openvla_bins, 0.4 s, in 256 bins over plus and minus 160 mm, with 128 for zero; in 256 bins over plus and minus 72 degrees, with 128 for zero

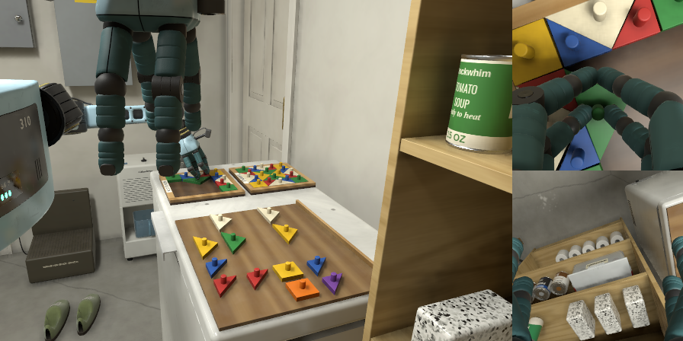R -79 -31 314, -3 95 32, -3 -33 95, 112, tips 19 -66 131, 19 66 131, -19 66 131, -19 -66 131. L -184 5 1295, 40 87 30, 1 32 -95, 0, tips 19 6 130, 19 -7 130, -19 -11 132, -19 12 132. Base. Camera 473, 2 -95 -32

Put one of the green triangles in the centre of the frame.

128 128 128 128 128 128 255 128 128 128 128 128 128 128 128 128 128 128 128 128 128 128 128 128 128 17 128 136 129 128 120 129 128 120 129 128 136 129 128 128 128
